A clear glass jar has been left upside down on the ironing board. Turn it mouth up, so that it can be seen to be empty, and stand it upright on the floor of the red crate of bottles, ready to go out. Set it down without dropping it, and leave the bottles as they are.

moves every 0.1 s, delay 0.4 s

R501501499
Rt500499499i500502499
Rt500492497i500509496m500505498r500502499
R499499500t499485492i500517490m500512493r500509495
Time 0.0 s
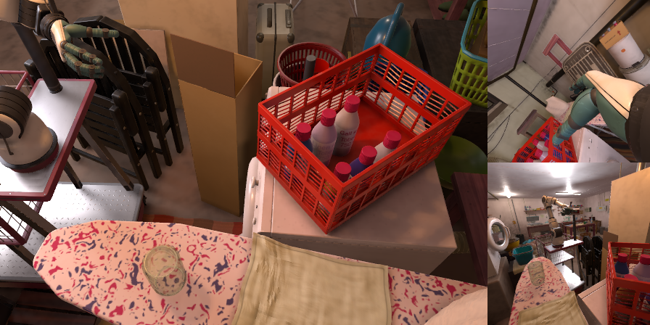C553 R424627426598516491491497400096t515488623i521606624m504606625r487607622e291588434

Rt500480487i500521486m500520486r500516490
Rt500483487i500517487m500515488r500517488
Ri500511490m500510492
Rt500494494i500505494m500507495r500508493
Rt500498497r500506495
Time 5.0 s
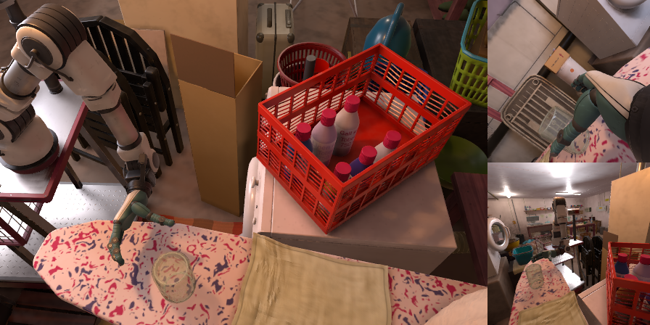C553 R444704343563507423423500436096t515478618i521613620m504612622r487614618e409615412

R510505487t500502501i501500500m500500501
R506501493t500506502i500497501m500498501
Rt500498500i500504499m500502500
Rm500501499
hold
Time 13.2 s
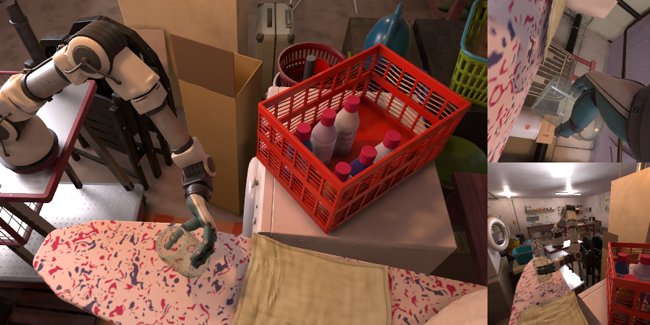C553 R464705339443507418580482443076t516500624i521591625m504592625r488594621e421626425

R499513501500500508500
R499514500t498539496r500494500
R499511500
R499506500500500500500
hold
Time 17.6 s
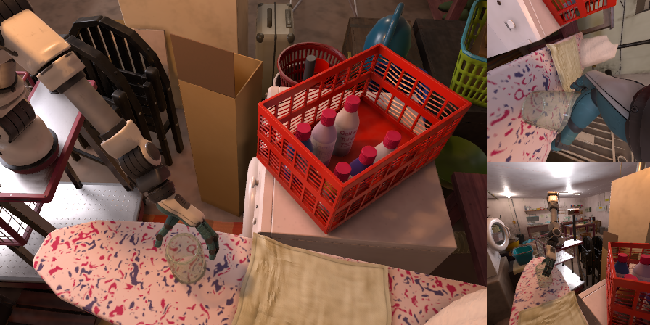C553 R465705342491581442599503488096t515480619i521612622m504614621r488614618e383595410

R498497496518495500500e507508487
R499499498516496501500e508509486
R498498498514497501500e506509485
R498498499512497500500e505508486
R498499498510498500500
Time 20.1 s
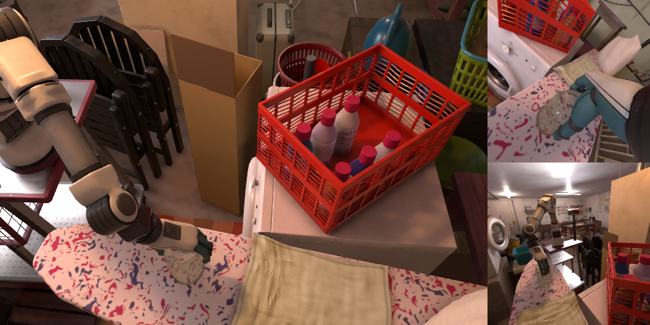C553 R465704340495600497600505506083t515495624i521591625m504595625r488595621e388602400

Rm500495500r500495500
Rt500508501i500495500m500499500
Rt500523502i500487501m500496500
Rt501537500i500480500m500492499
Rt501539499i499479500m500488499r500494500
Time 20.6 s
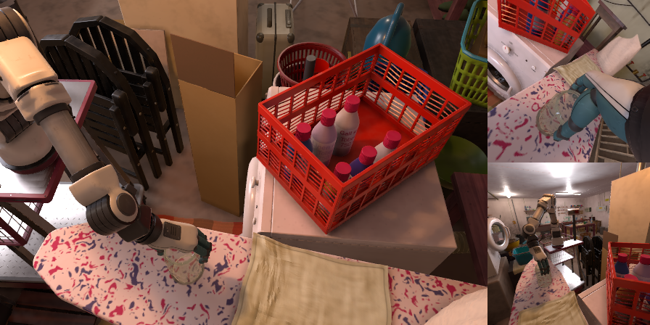C553 R465704340495600497600505506082t515494624i521593625m504588625r488587621e388602400

Rt501538498i499478499m500486498
R499493502
R500483503500500499500i499478499
R501471506499499498500m501487498
R503462511498498496500
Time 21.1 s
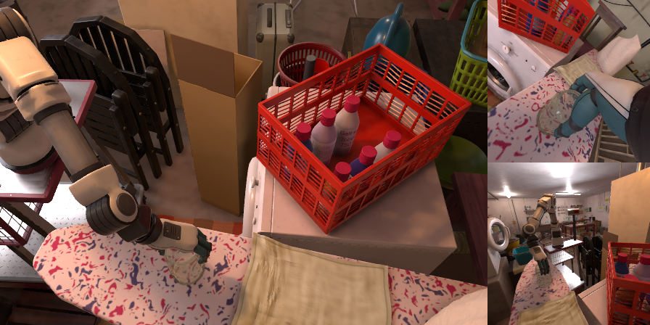C553 R465704340495600497600505506076t516499625i521590625m503589625r487585622e388602400

R506456518497497495500
R507453523495496494500
R509452527495495493500
R511453530495493492500
R513455531495492492500
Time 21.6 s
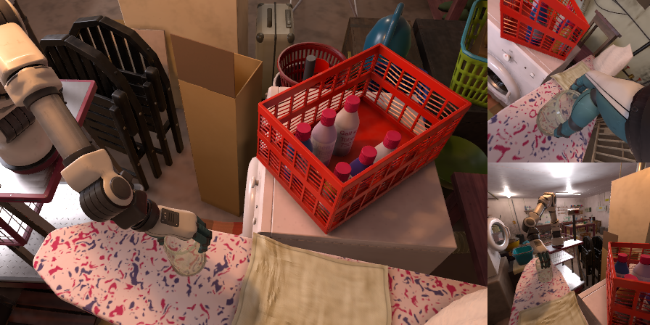C553 R467690344500600495600500508076t516499625i521590626m503589625r487585622e382596405

R513457532495491493500t499537498
R514459534496490493500
R515461537496489493500
R516462538496488494500
R517465540496488495500
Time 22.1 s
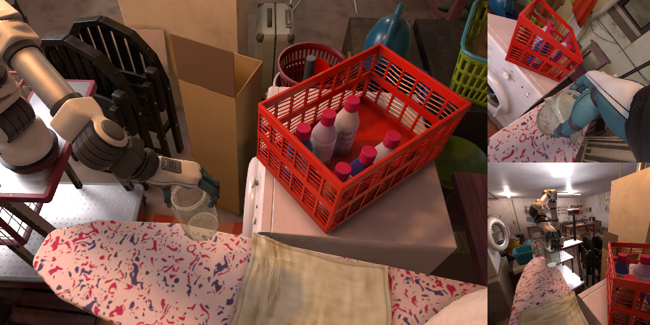C553 R474667359514598487597489522076t516499625i521590626m503589625r487585622e371588415

R519469541497489496500
R520473543498489496500
R521475545499489497500
R522478545499489498500
R523482546499490498500t498537498
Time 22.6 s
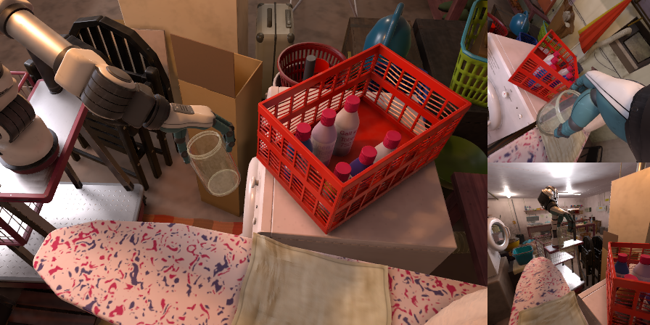C553 R484649378527595484589482542076t516499625i521590626m503589625r487585622e366586420

R523485545500491499500
R526486547500491499500e520507509
R528489546500491499500
R530492544501492500500
R532494541501493501500
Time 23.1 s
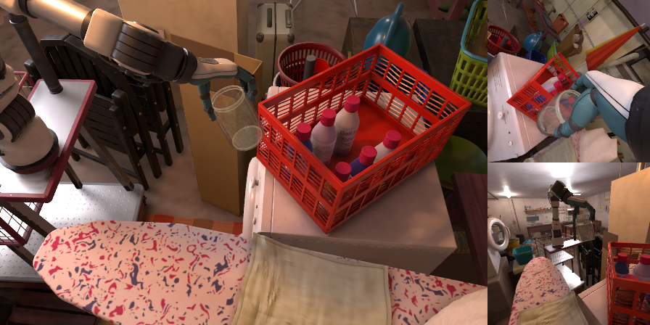C553 R496639402533594488579480558076t515499625i521590626m503589625r487585622e371587424

R534497537501493501500
R535500531501494501500
R534503523501495501500
R532506518501496502500
R528509513501497503500
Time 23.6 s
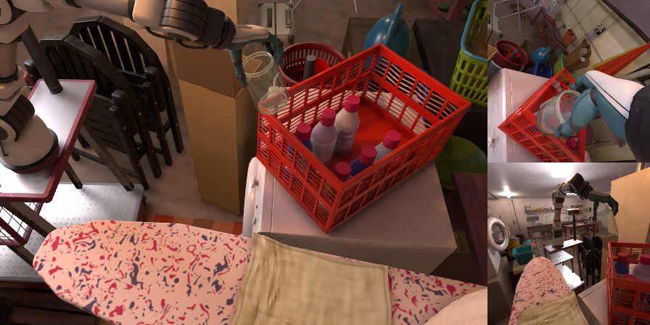C553 R513636424532594494570480569076t515499625i521590626m503589625r487585622e386594427

R523512508502498503500
R514509504501499502500
R506504501501499501500
R500498501
hold
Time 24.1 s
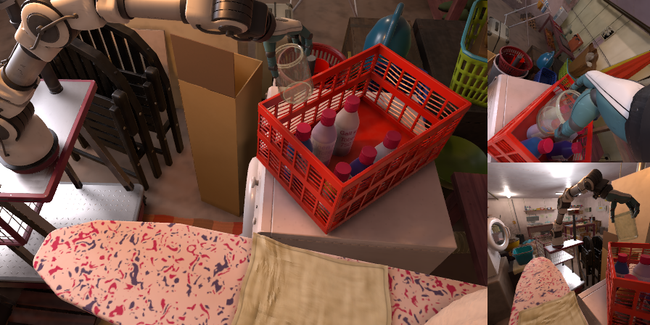C553 R529641433528596498566482573076t515499625i521590626m503589625r487585622e406609427

hold
hold
hold
R498498500
hold
Ri498478499m502487499
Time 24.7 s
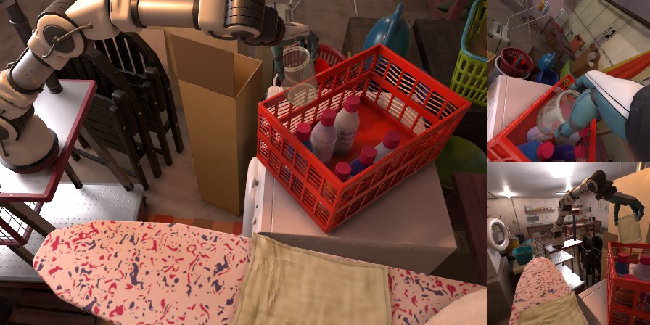C553 R531643433527596499566482573076t515499625i521590626m503589625r487585622e409612426

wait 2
R505507501500500502500
R511518501501500505500
R513530501501500508500
R511536501502500510500
R508539502502500510500
R505540503501500510500
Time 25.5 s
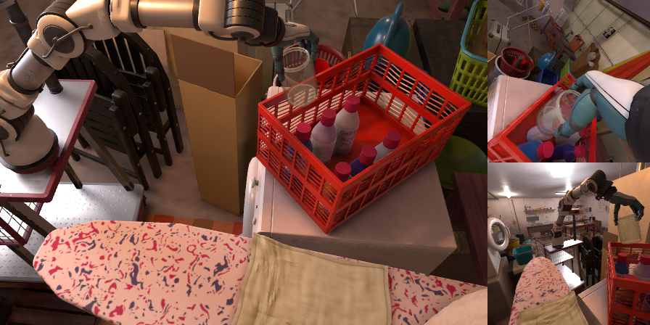C553 R533645433525597499566484573076t515499625i521590626m504589626r487585622e413616426

R502536505500501508500
R501530505500501505500
R500525504499501503500
R501526503498501503500
R500524504497502502500
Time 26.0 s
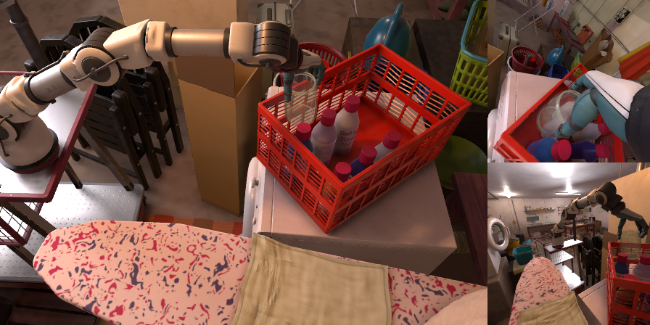C553 R537666434507600502568494573076t515499625i521590626m504589626r487585622e425634424

R500525503497502501500
R499524504497502501500
R500524503497502501500e503504509
R500524502498502501500e503505509
R500525502498502501500
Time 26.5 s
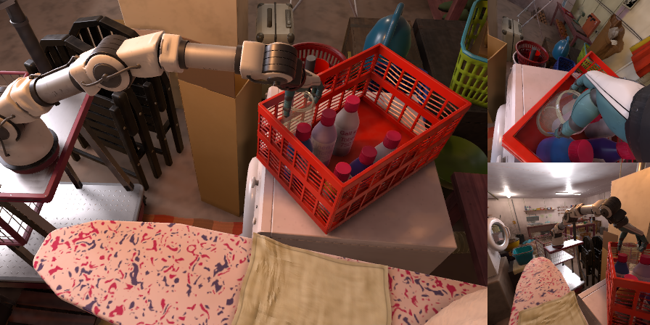C553 R538681435501600499571500571076t515499625i521590626m504589626r487585622e426635427

R499525501499502500500t500537498r501494500
R499522500499503500500
R499518500
R499514501500501500500
R499506501
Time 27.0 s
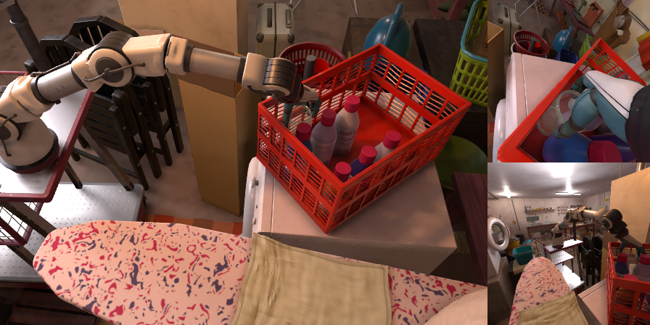C553 R538695436499600495573504568076t515499625i521590626m504589626r487585622e427636431

R499500500
hold
hold
R498499501
R498501501
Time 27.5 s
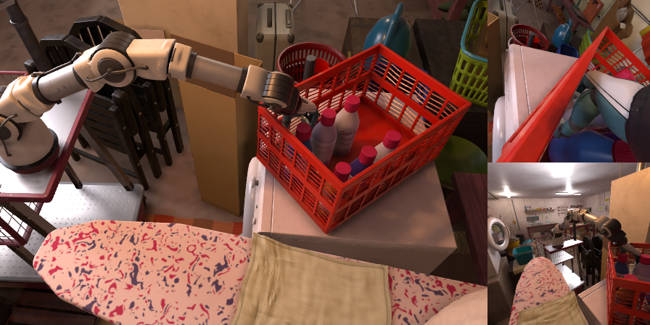C553 R538704436499600495575504566076t515499625i521590626m504589626r488585622e427637431

R499503501t501536498
R499504500
R499503500
R499498500
hold
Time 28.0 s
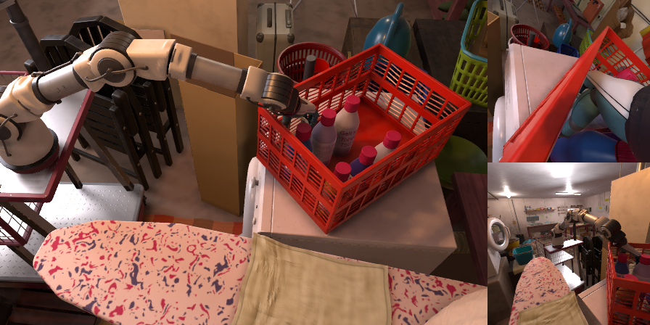C553 R538705436499600495575504566076t515499625i521590626m504589626r488585622e427637431

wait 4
R499499500500501500500t500524501i498486500m501491499r501496500
Rt500506501i500497500m500498500r500499500
Rt500498500i500502500m500502500r500502500
R499497501t500497500i500504500m500504500r500504500
R498489501501499499500t500495499i500508500m500509500r500509500
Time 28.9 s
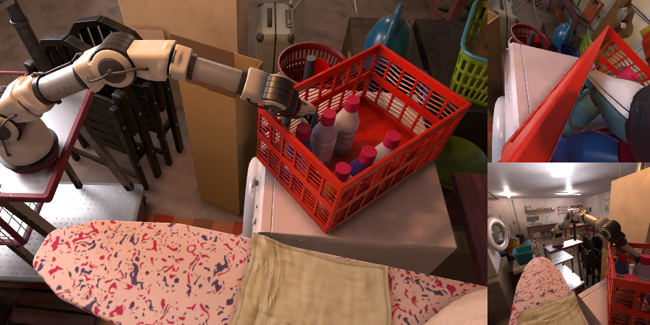C553 R538705436499600495575504566076t515498625i521590626m504589626r488585622e427637431

R497478500503499498500t500489497i500513499m500516500r500517500
R497468499504499497500t500492498i500510499m500512500r500514500
R498461499505499496500t500497500m500507499r500510499
R500454499503500494500r500504499
R501449498501501492500
R495447500499501490500
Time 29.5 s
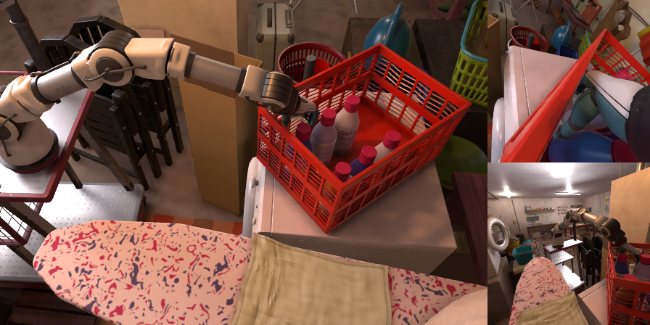C553 R538700436501600498575501567096t515489623i521603625m504602626r488599622e425634429

R488447501497501489500r500501500
R477450503497501489500
R470458503497501491500
R466463502498501491500e456458506
R467470502498500492500
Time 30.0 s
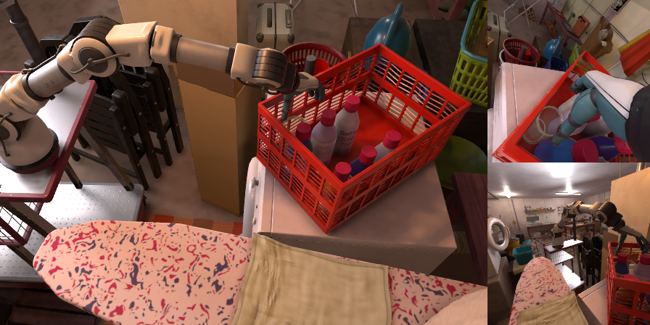C553 R538675436514599500574489566096t515488623i521605624m504605625r488605621e416619429

R470474501498500493500
R474479500499500495500
R484487500
R493494500500500499500
hold
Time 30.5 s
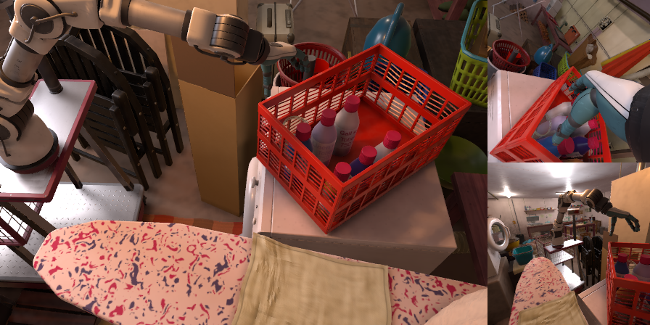C553 R523656437531595495572480566096t515488623i521605624m504605625r488606621e394599431

hold
hold
hold
hold
hold
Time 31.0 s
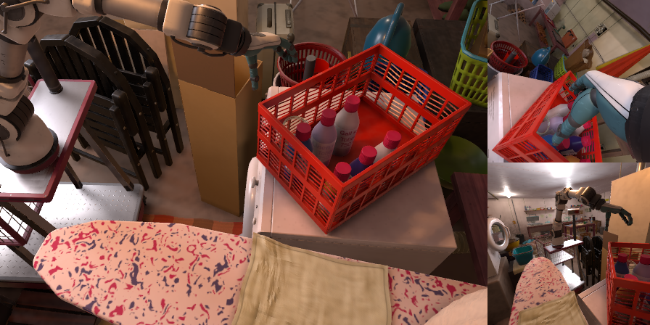C553 R518651436534594495572477566096t515488623i521605624m504605625r488606621e389595430

hold
hold
hold
hold
hold
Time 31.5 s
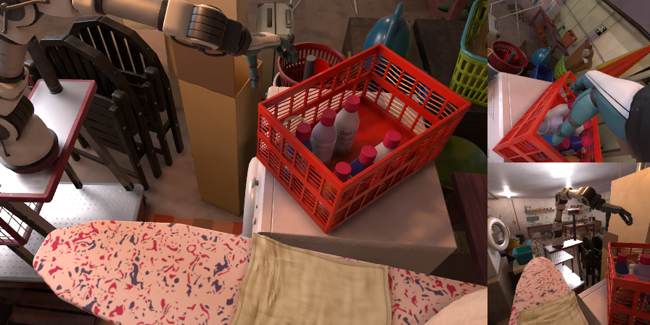C553 R518651436534594495572478566096t515488623i521605624m504605625r488606621e389595430

hold
hold
hold
hold
hold
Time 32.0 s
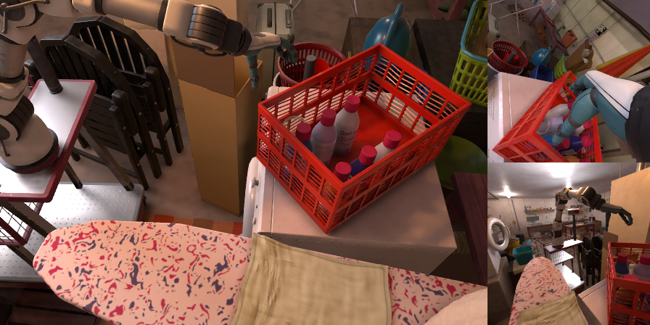C553 R518651436534594495572478566096t515488623i521605624m504605625r488606621e389595430

done
